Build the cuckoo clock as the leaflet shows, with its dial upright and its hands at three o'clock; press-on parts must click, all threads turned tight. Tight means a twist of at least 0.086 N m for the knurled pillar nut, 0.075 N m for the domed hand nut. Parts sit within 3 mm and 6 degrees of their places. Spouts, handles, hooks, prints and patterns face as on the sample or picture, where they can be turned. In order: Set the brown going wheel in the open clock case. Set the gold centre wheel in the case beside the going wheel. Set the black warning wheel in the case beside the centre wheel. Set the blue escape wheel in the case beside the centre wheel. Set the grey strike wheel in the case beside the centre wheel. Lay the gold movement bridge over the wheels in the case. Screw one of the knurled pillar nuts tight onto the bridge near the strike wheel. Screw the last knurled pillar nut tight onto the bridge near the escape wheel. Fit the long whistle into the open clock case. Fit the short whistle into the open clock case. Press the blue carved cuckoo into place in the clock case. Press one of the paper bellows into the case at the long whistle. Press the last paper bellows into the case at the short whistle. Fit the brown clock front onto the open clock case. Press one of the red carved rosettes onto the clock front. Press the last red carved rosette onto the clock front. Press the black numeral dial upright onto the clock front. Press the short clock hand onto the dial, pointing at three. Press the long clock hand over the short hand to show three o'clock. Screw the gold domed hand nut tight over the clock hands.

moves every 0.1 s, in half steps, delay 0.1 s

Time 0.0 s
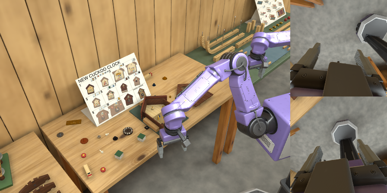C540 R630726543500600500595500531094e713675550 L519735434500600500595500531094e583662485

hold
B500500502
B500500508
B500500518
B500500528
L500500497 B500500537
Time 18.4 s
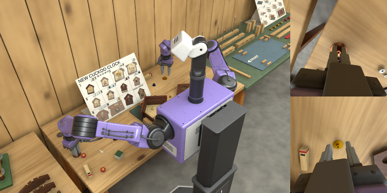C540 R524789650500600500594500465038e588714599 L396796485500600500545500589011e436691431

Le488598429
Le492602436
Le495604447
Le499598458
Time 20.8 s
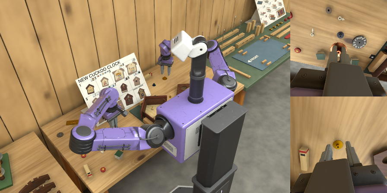C540 R524789650500600500594500465038e588714599 L450771509499600500569501572011e432703427

L644464563500522497500
L644466563500522497500e531422621
L644466563500522497500e538432620
L645466562502524496500e547442620
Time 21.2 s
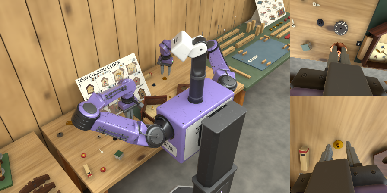C540 R524789650500600500594500465038e588714599 L471766518499600499577502564011e436688444

L645464562503524497500e555446618
L645464562503524497500e565450617
L646464563501522499500e571458614
L641464563500520497500e577466609
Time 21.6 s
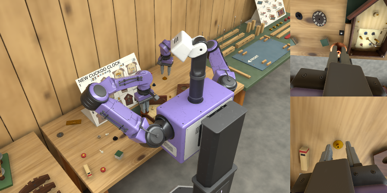C540 R524789650500600500594500465038e588714599 L492760527499600500584501554011e443679462

L635466560500516497500e580472600
L617470552500512497500e572480583
L595476540
L564484528
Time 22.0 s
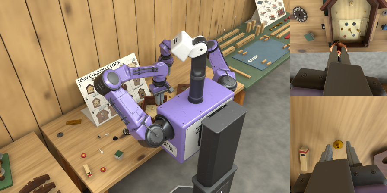C540 R524789650500600500594500465038e588714599 L511755536499600499588501547011e455674477

L538492517
L518496508
hold
hold
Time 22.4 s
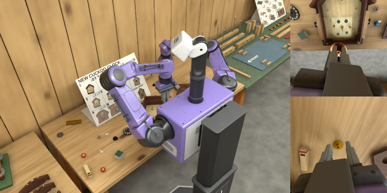C540 R524789650500600500594500465038e588714599 L517754538500600500589501546011e461673483

hold
L500520500
L500542500501500499500
L499572499e493522528
L499586501e495528535
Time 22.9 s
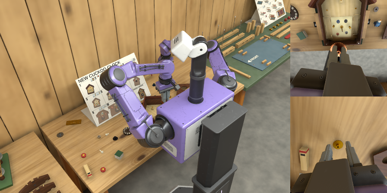C540 R524789650500600500594500465038e588714599 L518756538500600500589500546011e461673483

L499584499e497528535
L500570500e500524530
L501546499
hold
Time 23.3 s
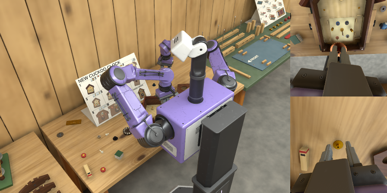C540 R524789650500600500594500465038e588714599 L517768539500600500589500546011e460677488

hold
hold
hold
L497512494
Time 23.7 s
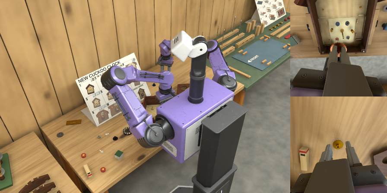C540 R524789650500600500594500465038e588714599 L518771538500600501589499546011e460678490

L495528488497500500500
L496554487
L496572490e503524530
L499576496500500500500e507528534
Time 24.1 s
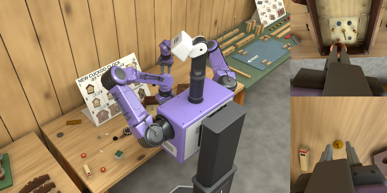C540 R524789650500600500594500465038e588714599 L517776537500600499589500546011e460679491

L499566499e505526531
L500544500e505518520
hold
hold
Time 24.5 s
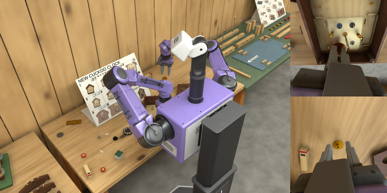C540 R524789650500600500594500465038e588714599 L517785537500600499589500546011e461683495

hold
hold
R492512491500500500489 L499506499
R486524485 L500512497501500501500
R485536484 L500518497
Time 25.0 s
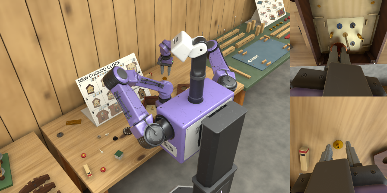C540 R524790650500600500594500465027e588714599 L517786537500600500589500546011e461683496

R488542490 L501520499
R495534494
hold
R500510500
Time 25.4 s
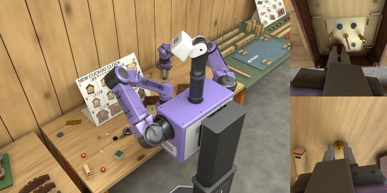C540 R522796648500600500594500465027e586716599 L517789537500600500589500546011e463684497

hold
hold
R500500500500500500473
hold
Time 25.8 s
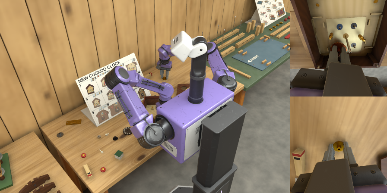C540 R522796648500600500594500465027e586717599 L517789537500600500589500546011e463684497

hold
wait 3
L500512500
R499496499 L500522500500500500510
R500480497 L500524500500500500507
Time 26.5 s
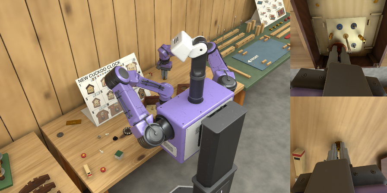C540 R522796648500600500594500465010e586717599 L517790537500600500589500546011e463684497

R499460490 L500512500
R498446469 L500484500e493496493
R496442440 L499454499e488484478
R493448405 L499424499e483472464
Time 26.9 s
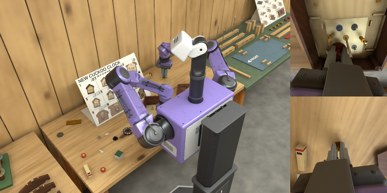C540 R522791646500600500594500465010e588714599 L517791537500600500589500546018e463685499

R493454378497500500500 L499406499e485466454
R492462360 L499402499e486464453
R492466351 L494408497500500500515e486468453
R493470348 L478430491e478478453
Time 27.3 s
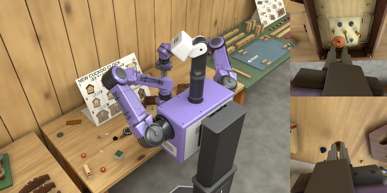C540 R521784629500600500594500465010e595708598 L517778537500600500589500546018e461681493

R491470347 L455456484
R490472345 L423486473
R490472345499500499500 L395508464e430514425
R490472345 L374524456e420526414
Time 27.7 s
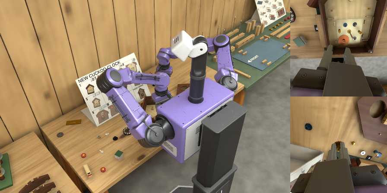C540 R519780606500600500594500465010e600704597 L510771534500600501589500546033e456678485

R491472347 L366534450e417536405
R491472347 L362540448e421544401
R493472346 L362542448e429550397
R493472346 L362542448e436554393
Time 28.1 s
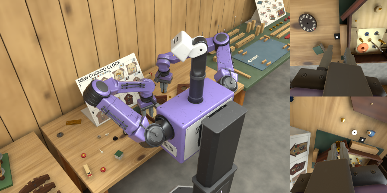C540 R518775583500600500594500465010e599701595 L490776528500600501589499546033e444682471

R491474347 L360542450e444558391
R492480351 L359544448e453560388
R491486361 L359544448e463562390
R493492384 L364542451e472564400
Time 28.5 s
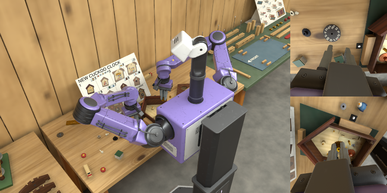C540 R516772561500600500594500465010e592697594 L469782520501600501589499546033e434691454

R495498412 L373538455e481562409
R498500445 L397532462e488552429
L420524470e493540446
L451516483
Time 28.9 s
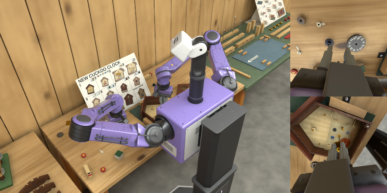C540 R516771547500600500594500465010e583695593 L451787514501600501589499546033e430700439

hold
L489504497499500501500
L496500498
hold
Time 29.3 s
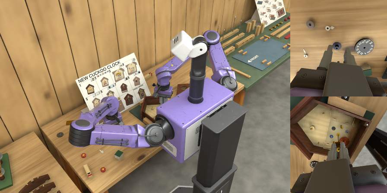C540 R516771546500600499594500465010e583695592 L446789512500600500589500546033e430703436

hold
R500506500 L500512494500500500494
R500514500 L500526489
R500520500501500501500 L502540487
R500520500 L500542492
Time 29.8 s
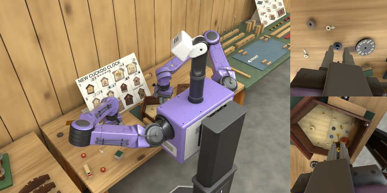C540 R516772546500600499594500465010e582695593 L446790512500600500589500546027e430704435

R500514500 L500534494
hold
L500510500
hold
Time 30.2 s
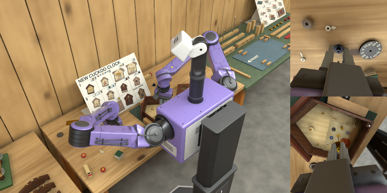C540 R516774546500600500594500465010e582696593 L446796510500600500589500546027e429705436

hold
L500500500500500500473
hold
hold
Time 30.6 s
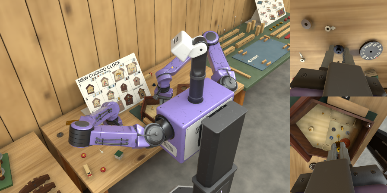C540 R516774546500600500594500465010e582696593 L446796510500600500589500546027e429705436

R500500500
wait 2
R500516500 L501476504500504500500
R500534500 L504452510500510500500e506488495
R500552500 L512420530500530500500e508472509
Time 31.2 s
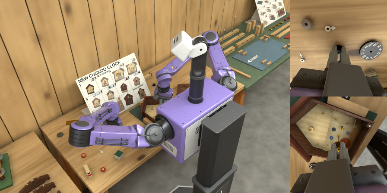C540 R516775546500600500594500465010e582696593 L446796510500600500589500546011e429705436

R500562500 L518400552500550500500e509460530
R500568500 L526392572500570500500e511450556
R500568500500500500500 L528394580500576500500e512450566
R500562500 L527412573500566500500e511460561
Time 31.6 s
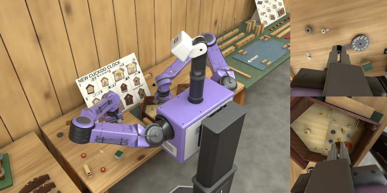C540 R515783546500600500594500465010e579700594 L448783516500600500596500527011e430700439

R501550499500500500510 L522432559500548500500e511470550
R500532500500500500507 L514458536500528500500
hold
R500506500
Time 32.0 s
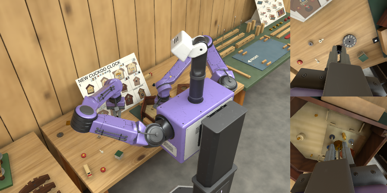C540 R516792546500600500594500465017e576703595 L452771526500600500600500498011e432695447

R500498500
R500478500
R500454500
R500426500
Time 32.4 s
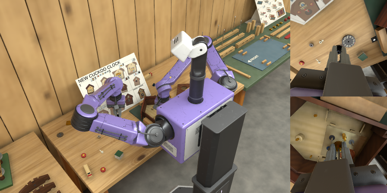C540 R515792547500600500594500465017e576704595 L452770527500600500600500495011e432694448

R500406500
R500400500
R498402507500504500510
R493416528500518500500
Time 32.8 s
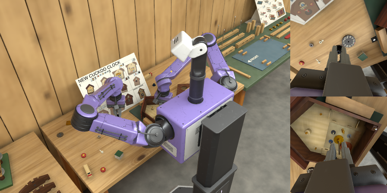C540 R515780547500600500594500465017e580698593 L452770527500600500600500495011e432694448

R485430555500534500500
R479446588500554500500
R471454615500570500500
R466462633500580500500
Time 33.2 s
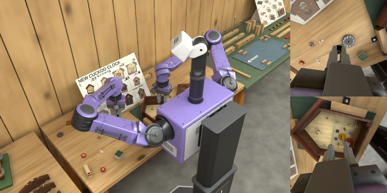C540 R514768553500600500588500453027e585694592 L452770527500600500600500495011e432694448

R463468642500586500500
R462470644501588499500
R464472646501588499500
R462472647501588499500
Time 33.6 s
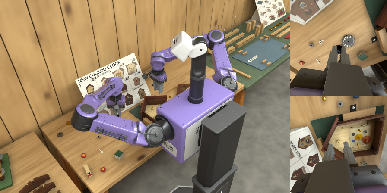C540 R508762573500600499561500420027e589694593 L452770527500600500600500495011e432694448

R464472646501588499500
R464472640503584500500
R466474630503576500500
R471480607501554501500
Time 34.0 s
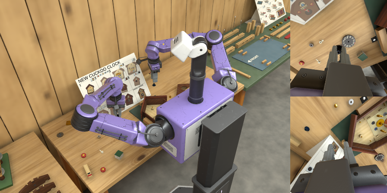C540 R503758595501600499519499402027e586695593 L452770527500600500600500495011e432694448

R477486581
R487492550
hold
hold
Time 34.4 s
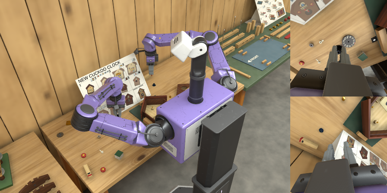C540 R499755609500600499496499400027e581695592 L452770527500600500600500495011e432694448

hold
hold
B500500499
B502500489
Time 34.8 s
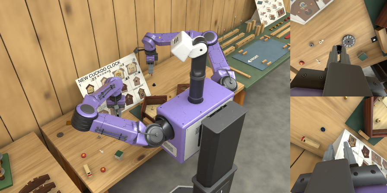C540 R499755610500600500496500400027e581695592 L452770527500600500600500495011e432694448

B504500471
R503500503 L503500503 B506500453
R505502506 B507500446
B507500451
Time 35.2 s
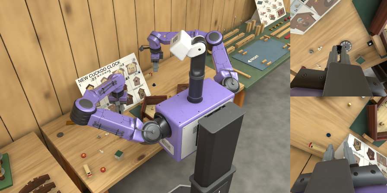C540 R510755616500600500487500401027e588695591 L456770537500600500599500487011e430694457

B505500466
hold
R493496493 L495500494
hold
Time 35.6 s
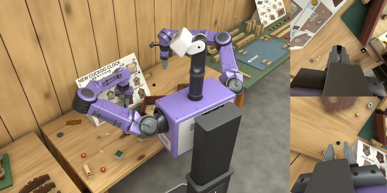C540 R521755621500600500479500402027e599695589 L461770547499600500598500479011e428694473

hold
hold
hold
hold
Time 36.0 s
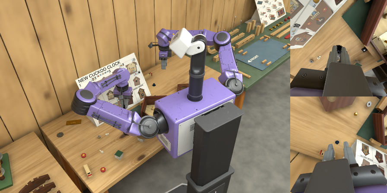C540 R520755621500600500479500402027e598695589 L460770546500600500598500479011e428694472

hold
R490516504 L524498502
R481538512 L551496507
R468568522 L592494513
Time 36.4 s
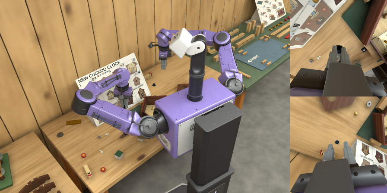C540 R520756621500600500479500402027e598695589 L461770546500600500598500479011e428694472

R458592528 L621492518e540462572
R448608532 L644490522e552458585
R442618535 L655490522e563458594
R442618535 L659490521e574460597
